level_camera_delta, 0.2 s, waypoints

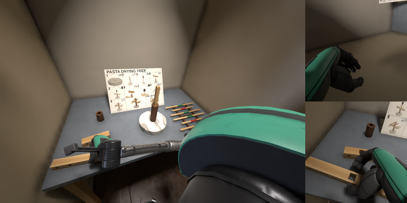R -219 478 220, -47 87 -14, -26 1 97, 45, tips 15 17 124, 24 77 125, 6 77 125, -10 40 66, -22 39 60. L -336 -141 221, -76 64 -8, -3 -15 -99, 20, tips 15 -30 125, 21 -64 125, 4 -64 125, -12 -65 122, -28 -67 109. Base. Head -45 31. Camera 532, 6 60 80, 99 -10 0

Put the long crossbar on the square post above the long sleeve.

R500519501500499500499t500499500m500500500r501500500l500501500 L500499500500499500501t500501500i500499500m500500500l500500500 B500500500 E501500
